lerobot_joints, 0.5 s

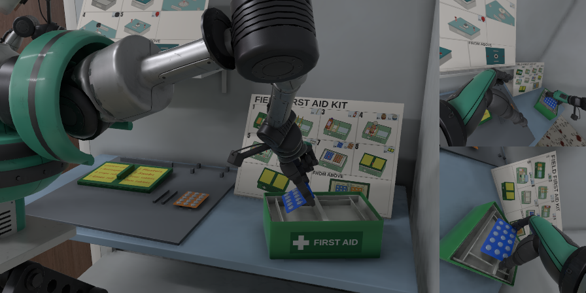R joints 21 113 -43 124 35 -25 36, 434 -457 126, 22 -44 -87, 91 40 3, 90, tips 16 -6 125, 24 100 126, 6 99 126, -10 43 56, -22 42 51. L joints 50 41 -19 127 75 -70 67, 438 34 386, -11 -83 -55, -98 17 -7, 96, tips 15 12 123, 21 -106 124, 4 -106 125, -13 -107 122, -28 -104 102. Torso joints 265. Base. Camera -470 -656 507, 87 39 -29, 41 -91 -1
{"right_j1.pos": 21.1, "right_j2.pos": 112.6, "right_j3.pos": -43.3, "right_j4.pos": 124.4, "right_j5.pos": 35.3, "right_j6.pos": -25.0, "right_j7.pos": 36.5, "right_grip.pos": 94, "right_thumb_x.pos": 15.7, "right_thumb_y.pos": -5.9, "right_thumb_z.pos": 124.7, "right_index_x.pos": 23.7, "right_index_y.pos": 99.6, "right_index_z.pos": 126.3, "right_middle_x.pos": 6.4, "right_middle_y.pos": 99.4, "right_middle_z.pos": 125.5, "right_ring_x.pos": -10.0, "right_ring_y.pos": 43.2, "right_ring_z.pos": 55.8, "right_little_x.pos": -21.8, "right_little_y.pos": 41.7, "right_little_z.pos": 50.5, "left_j1.pos": 49.6, "left_j2.pos": 40.8, "left_j3.pos": -19.2, "left_j4.pos": 127.0, "left_j5.pos": 75.5, "left_j6.pos": -70.0, "left_j7.pos": 67.3, "left_grip.pos": 100, "left_thumb_x.pos": 15.0, "left_thumb_y.pos": 12.0, "left_thumb_z.pos": 123.1, "left_index_x.pos": 21.1, "left_index_y.pos": -105.6, "left_index_z.pos": 124.2, "left_middle_x.pos": 4.0, "left_middle_y.pos": -106.2, "left_middle_z.pos": 125.3, "left_ring_x.pos": -12.6, "left_ring_y.pos": -106.9, "left_ring_z.pos": 121.5, "left_little_x.pos": -28.1, "left_little_y.pos": -104.4, "left_little_z.pos": 102.2, "t1.pos": 265.4, "forward.pos": 0.0, "left.pos": 0.0, "turn_left.pos": 0.0}

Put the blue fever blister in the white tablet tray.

{"right_j1.pos": 13.2, "right_j2.pos": 113.6, "right_j3.pos": -37.8, "right_j4.pos": 120.4, "right_j5.pos": 47.4, "right_j6.pos": -19.7, "right_j7.pos": 30.4, "right_grip.pos": 79, "right_thumb_x.pos": 15.3, "right_thumb_y.pos": 5.4, "right_thumb_z.pos": 127.2, "right_index_x.pos": 23.6, "right_index_y.pos": 96.8, "right_index_z.pos": 126.9, "right_middle_x.pos": 6.4, "right_middle_y.pos": 94.2, "right_middle_z.pos": 125.8, "right_ring_x.pos": -10.1, "right_ring_y.pos": 43.4, "right_ring_z.pos": 55.6, "right_little_x.pos": -21.4, "right_little_y.pos": 41.7, "right_little_z.pos": 50.5, "left_j1.pos": 49.6, "left_j2.pos": 40.8, "left_j3.pos": -19.3, "left_j4.pos": 127.0, "left_j5.pos": 75.5, "left_j6.pos": -70.0, "left_j7.pos": 67.4, "left_grip.pos": 100, "left_thumb_x.pos": 15.0, "left_thumb_y.pos": 12.0, "left_thumb_z.pos": 123.1, "left_index_x.pos": 21.1, "left_index_y.pos": -105.6, "left_index_z.pos": 124.2, "left_middle_x.pos": 4.0, "left_middle_y.pos": -106.2, "left_middle_z.pos": 125.3, "left_ring_x.pos": -12.6, "left_ring_y.pos": -106.9, "left_ring_z.pos": 121.5, "left_little_x.pos": -28.1, "left_little_y.pos": -104.4, "left_little_z.pos": 102.2, "t1.pos": 265.4, "forward.pos": 0.0, "left.pos": 0.0, "turn_left.pos": 0.0}
